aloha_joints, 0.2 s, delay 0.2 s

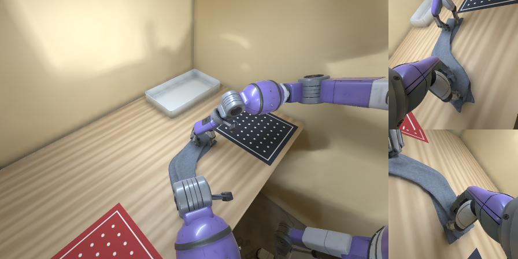R joints 80 33 -73 88 51 -55 20, 553 -63 18, -7 -5 -100, 81 58 -8, 28, tips 15 24 124, 21 67 125, 4 68 125, -13 70 122. L joints 41 35 -24 114 42 -87 -4, 431 169 22, -19 15 -97, -75 61 24, 29, tips 15 -24 124, 21 -68 125, 4 -68 125, -13 -70 121. Torso joints 441. Base. Camera 305 339 596, 41 -55 -72, -79 -61 2
[0.712, 0.607, -0.427, 1.983, 0.741, -1.511, -0.063, 0.30, 0.015, -0.024, 0.124, 0.021, -0.068, 0.125, 0.004, -0.068, 0.125, -0.013, -0.070, 0.121, 1.395, 0.568, -1.267, 1.539, 0.886, -0.967, 0.345, 0.30, 0.015, 0.024, 0.124, 0.021, 0.067, 0.125, 0.004, 0.068, 0.125, -0.013, 0.070, 0.122, 0.441, 0.000, 0.000, 0.000]

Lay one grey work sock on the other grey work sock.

[0.606, 0.542, -0.454, 2.157, 0.511, -1.610, 0.260, 0.32, 0.015, -0.024, 0.124, 0.022, -0.071, 0.125, 0.003, -0.070, 0.126, -0.013, -0.070, 0.121, 1.451, 0.497, -1.283, 1.352, 1.146, -0.918, -0.087, 0.33, 0.015, 0.025, 0.124, 0.022, 0.071, 0.126, 0.004, 0.070, 0.126, -0.013, 0.070, 0.122, 0.440, 0.000, 0.000, 0.000]
